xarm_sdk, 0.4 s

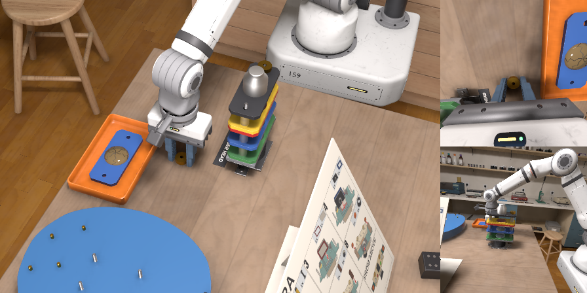R 575 -174 14, 0 0 -100, -4 -100 0, 28. Camera 1325 142 1011, -61 -19 -76, -32 95 2
arm.set_servo_cartesian([574.5, -174.3, 14.2, 179.9, -0.1, -2.1])
arm.set_gripper_position(219)

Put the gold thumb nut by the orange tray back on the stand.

arm.set_servo_cartesian([573.9, -174.6, 14.6, 179.9, -0.1, -2.1])
arm.set_gripper_position(3)
